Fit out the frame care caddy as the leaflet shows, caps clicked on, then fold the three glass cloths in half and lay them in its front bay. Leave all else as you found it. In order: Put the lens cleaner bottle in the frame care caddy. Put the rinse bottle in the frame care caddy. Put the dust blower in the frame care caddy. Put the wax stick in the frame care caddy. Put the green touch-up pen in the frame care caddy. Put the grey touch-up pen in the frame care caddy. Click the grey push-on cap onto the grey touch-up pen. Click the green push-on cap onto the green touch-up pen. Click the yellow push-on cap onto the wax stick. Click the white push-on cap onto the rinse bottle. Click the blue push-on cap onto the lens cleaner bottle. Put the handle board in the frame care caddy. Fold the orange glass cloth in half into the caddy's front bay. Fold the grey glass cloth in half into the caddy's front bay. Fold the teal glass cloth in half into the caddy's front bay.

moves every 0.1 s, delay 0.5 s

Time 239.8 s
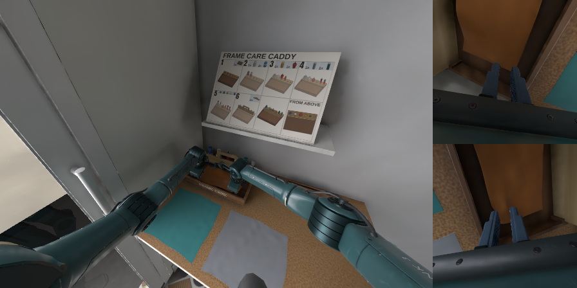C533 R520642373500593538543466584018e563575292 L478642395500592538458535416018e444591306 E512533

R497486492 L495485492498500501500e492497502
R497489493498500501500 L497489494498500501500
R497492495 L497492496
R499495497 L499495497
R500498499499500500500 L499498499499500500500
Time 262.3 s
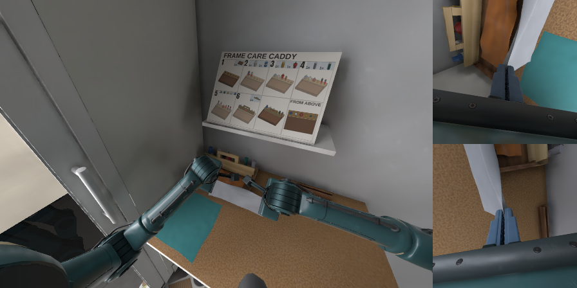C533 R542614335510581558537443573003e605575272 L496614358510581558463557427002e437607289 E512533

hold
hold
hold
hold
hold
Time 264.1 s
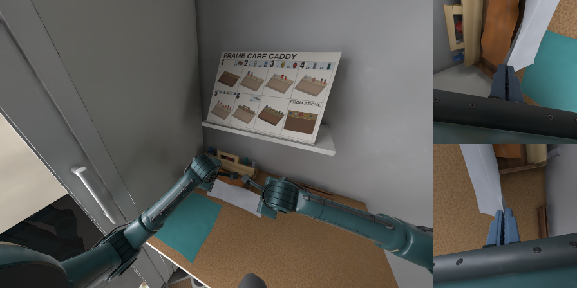C533 R540614338511580559537442573003e602575275 L495614361510580559464558427002e435606290 E512533

R489499523503500499500 L489499523503500498500
R489499523503500499500 L488500523503500499500
R488499523503500499500 L488500523503500499500e493493507
R488499523503499499500 L488499523502500499500
R489499524503499499500 L490499523502500499500
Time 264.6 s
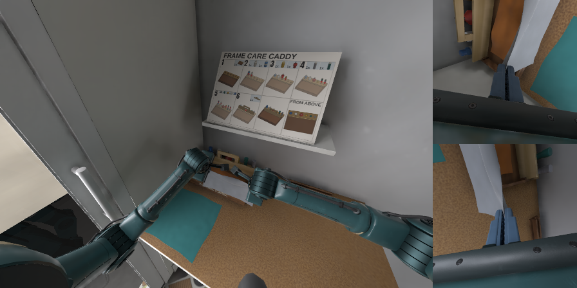C533 R534614351512578562536438570003e593575282 L488614374512577562464562430002e433604293 E512533

R491500523502500498500 L491500523503500499500
R494501523502500498500 L494501523503500499500
R498501523503500499500 L498501523503500498500
R504502523503500499500 L503502523503500498500
R507502523503500499500e494495504 L507503523503500499500
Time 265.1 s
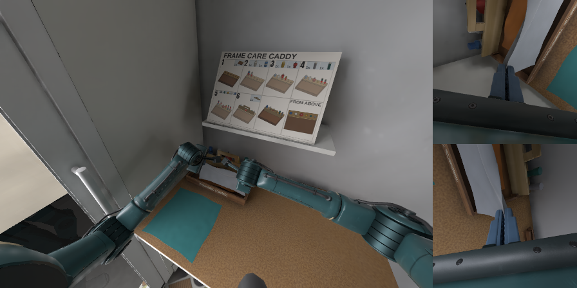C533 R528613363514574566534434567003e583574287 L482613386514574565466566433002e431600296 E512533

R509503523503500499500e494495504 L510503523503500499500
R511504523503500499500 L511504523503500499500
R512504523503500498500 L512504522503501498500
R512504523503500498500 L512504523503501498500
R512504524503500499500 L512505524503500499500
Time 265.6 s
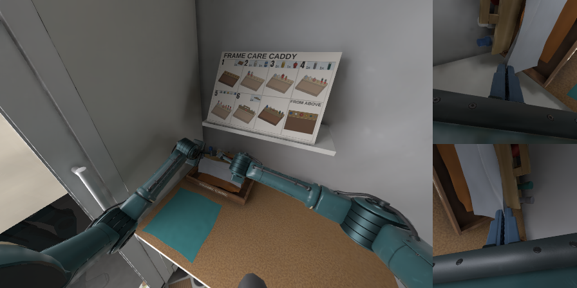C533 R527614376516571569532430564003e576573291 L481614399516570569468570436002e434597301 E512533

R513505524504500499500 L513506525503500499500
R513507522 L512507523503500499500
R509509519502499499500 L510509519502500499500
R506510513 L507511512
R504512507500500500500 L504511506
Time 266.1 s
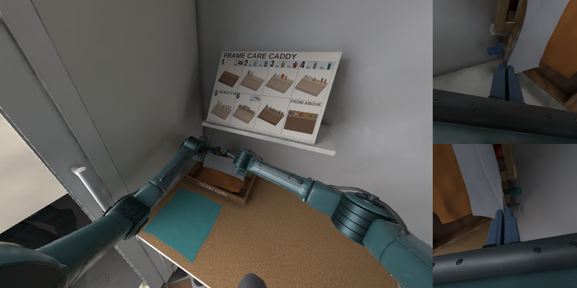C533 R532617389518567572531426560003e571572292 L487617412518566573469574440002e444591307 E512533

R502511503 L502510503
R501508502 L501508502499500500500
R499507500499500501500 L500508500
R499507498 L499507498499500501500
R498507495499500501500 L497508495498500501500
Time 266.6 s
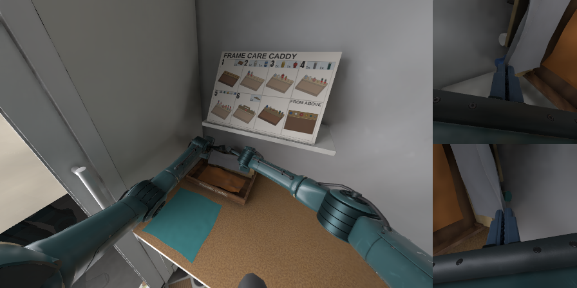C533 R538622399518564575529424558003e564572293 L492622422519564575470576442002e453583311 E512533

R497508493498500501500 L497507493498500501500
R495507490497500501500 L495507490498500501500
R494506488497500501500 L494506488498500501500
R494506487498500501500 L493506488497499501500
R494506488498500501500 L494506489497500502500
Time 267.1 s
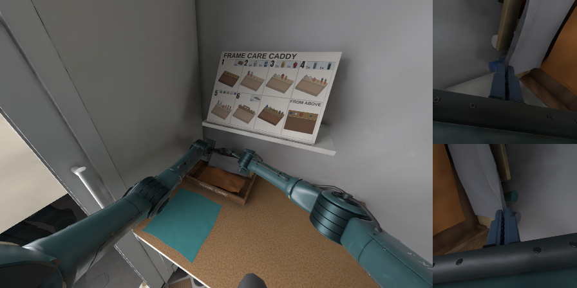C533 R538626399518565574530425559003e562573293 L492626422518565574470575441002e454582312 E512533

R494507489496500502500 L494507489497500502500e490506496
R494508489495500502500 L494507489496500502500e491505497
R494508489495500502500 L494508489495500502500e494504497
R495509489495500503500 L495509490495500502500
R496508490495500503500 L495509490495500503500
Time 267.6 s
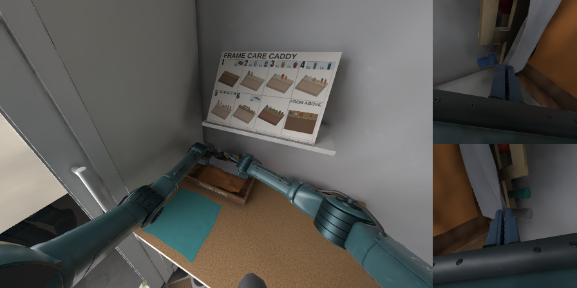C533 R535629393516569571532428562003e565576292 L489630416516569570469571437002e450589308 E512533

R495509490495500502500 L495509490495500503500
R494509490495500502500 L495509490495500503500
R494509490495500503500 L495509490495500502500
R495509490495500503500e501500500 L495509490495500502500
R496510490495500503500 L495510490495500503500
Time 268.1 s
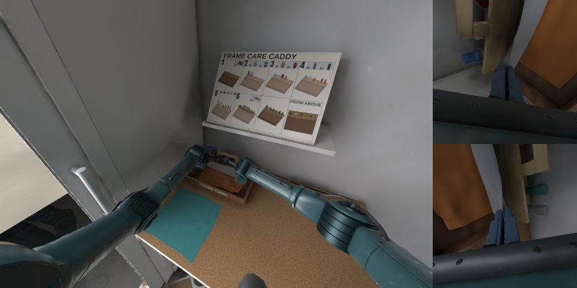C533 R532634387513575564535436568003e566578290 L486634410514575565466565432002e446591306 E512533

R496510491495500503500 L495511491494500503500
R496511492494500503500 L495511491493500503500
R495511492493500503500 L496510492494500503500
R495511491493500503500 L496511492494500503500
R496511491494500503500 L496511492493500503500
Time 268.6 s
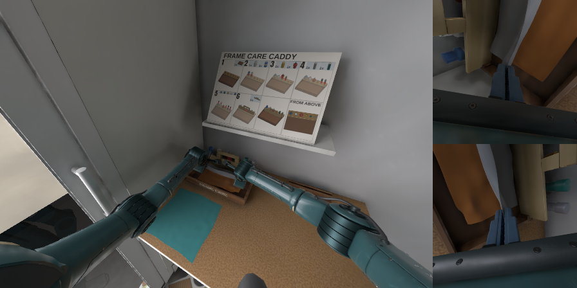C533 R529639381509581557537444574003e567579290 L484639405510581557463557427002e445593305 E512533

R496510492494500503500 L496510492494500503500
R496509493494500503500 L496509493495500503500
R496508494495500502500 L497508493495500503500
R498506496497500502500 L498506496496500502500
R499504497498500501500 L499504497
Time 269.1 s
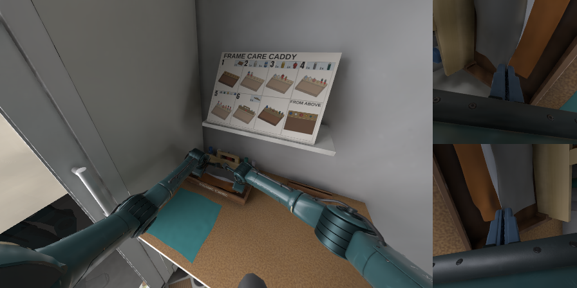C533 R527645377505588548540455580003e565580289 L481645400505588548460545421002e446592306 E512533

L499502498499500501500
hold
hold
hold
hold
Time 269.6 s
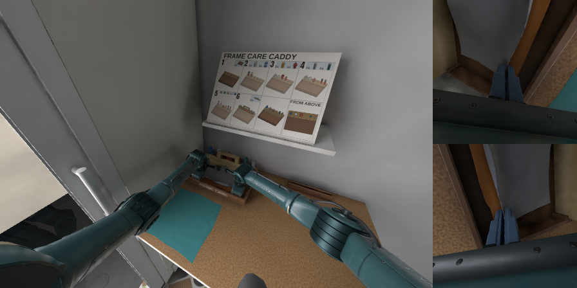C533 R525649374501592540542464583003e563581289 L480649397501592540458536417002e448591307 E512533

hold
hold
R500500499
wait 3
R500500500500501500515 L500500500500500500516
hold
R500500500
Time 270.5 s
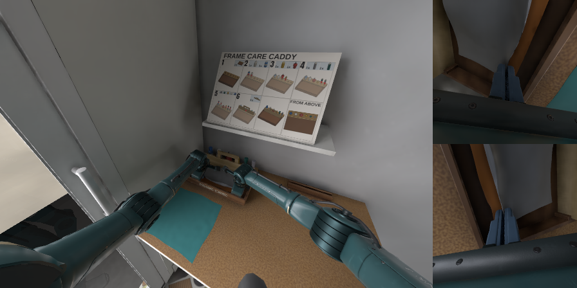C533 R525649373501592540542464583003e563581289 L479650396500592539457536417002e448591307 E512533

hold
hold
hold
R500498500 L499498500
R500493499 L499493499
R500488499499500501500 L499488498499499500500
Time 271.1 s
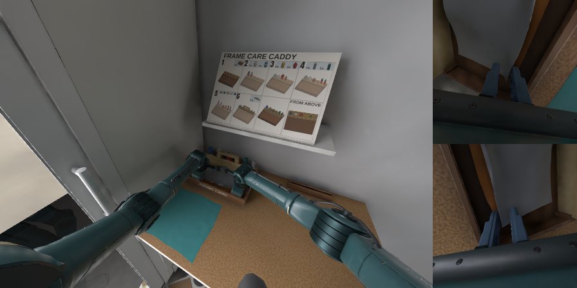C533 R525649373501592539543464583018e563581289 L479650396500592539457536417018e448591307 E512533

R500483498 L499483498
R498481496498500501526 L498481497498500501525
R497480494498500501500 L497481494
R496481492497500501500 L496481492497500501500
R495482490496500502500 L494482490496500502500
R495484490496500502500 L494483490496500502500
R496486491497500502500 L495486490497500502500e491499502
